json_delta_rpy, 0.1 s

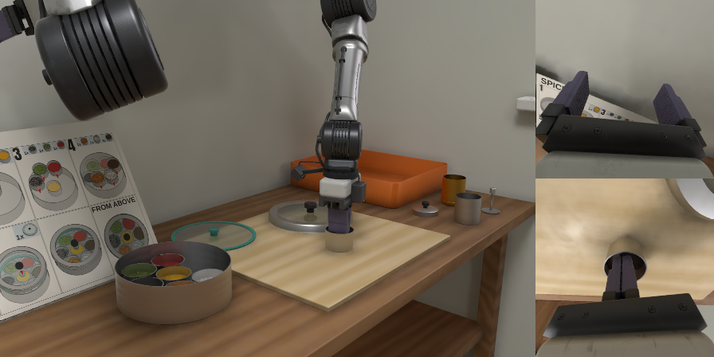R -58 -349 57, 0 0 -100, 19 -98 0, 0. L 281 80 441, 95 14 -27, 18 -98 12, 94. Base. Camera -601 572 429, 60 -76 -25, -79 -62 0

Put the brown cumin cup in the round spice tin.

{"right": {"position": {"x": -0.1, "y": 0.4, "z": -0.6}, "grip": 0.18}}
